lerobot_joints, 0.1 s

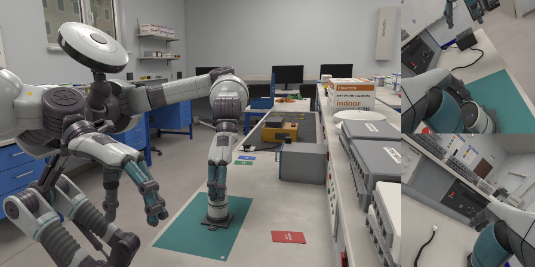R joints 64 114 -28 139 49 -54 77, 585 -483 194, 28 -16 -95, 91 -28 31, 119, tips 21 -14 152, 30 130 154, 6 130 154. L joints 139 28 -102 109 100 -44 1, 650 -130 99, -2 -1 -100, -22 98 0, 49, tips 22 -22 153, 34 -92 155, 9 -91 154. Torso joints 285. Base. Camera 877 -919 458, -32 92 -22, 94 33 -2
{"right_j1.pos": 64.4, "right_j2.pos": 114.3, "right_j3.pos": -28.2, "right_j4.pos": 138.6, "right_j5.pos": 49.3, "right_j6.pos": -54.0, "right_j7.pos": 77.4, "right_grip.pos": 100, "right_thumb_x.pos": 21.4, "right_thumb_y.pos": -13.6, "right_thumb_z.pos": 151.9, "right_index_x.pos": 29.9, "right_index_y.pos": 129.6, "right_index_z.pos": 153.6, "right_middle_x.pos": 5.8, "right_middle_y.pos": 130.3, "right_middle_z.pos": 154.5, "left_j1.pos": 139.3, "left_j2.pos": 28.4, "left_j3.pos": -102.4, "left_j4.pos": 108.7, "left_j5.pos": 99.8, "left_j6.pos": -43.5, "left_j7.pos": 1.0, "left_grip.pos": 41, "left_thumb_x.pos": 22.3, "left_thumb_y.pos": -22.2, "left_thumb_z.pos": 153.5, "left_index_x.pos": 34.0, "left_index_y.pos": -92.4, "left_index_z.pos": 154.7, "left_middle_x.pos": 9.0, "left_middle_y.pos": -91.4, "left_middle_z.pos": 154.0, "t1.pos": 285.2, "forward.pos": 0.0, "left.pos": 0.0, "turn_left.pos": 0.0}

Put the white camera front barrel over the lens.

{"right_j1.pos": 64.5, "right_j2.pos": 114.5, "right_j3.pos": -28.2, "right_j4.pos": 138.5, "right_j5.pos": 49.4, "right_j6.pos": -53.8, "right_j7.pos": 77.3, "right_grip.pos": 100, "right_thumb_x.pos": 21.2, "right_thumb_y.pos": -13.5, "right_thumb_z.pos": 151.9, "right_index_x.pos": 30.0, "right_index_y.pos": 129.5, "right_index_z.pos": 153.6, "right_middle_x.pos": 5.7, "right_middle_y.pos": 130.2, "right_middle_z.pos": 154.5, "left_j1.pos": 133.3, "left_j2.pos": 27.0, "left_j3.pos": -95.7, "left_j4.pos": 102.7, "left_j5.pos": 111.1, "left_j6.pos": -52.3, "left_j7.pos": -23.8, "left_grip.pos": 29, "left_thumb_x.pos": 23.9, "left_thumb_y.pos": -40.6, "left_thumb_z.pos": 150.4, "left_index_x.pos": 32.9, "left_index_y.pos": -83.8, "left_index_z.pos": 153.4, "left_middle_x.pos": 9.0, "left_middle_y.pos": -83.8, "left_middle_z.pos": 152.1, "t1.pos": 284.2, "forward.pos": 0.0, "left.pos": -0.1, "turn_left.pos": 0.0}
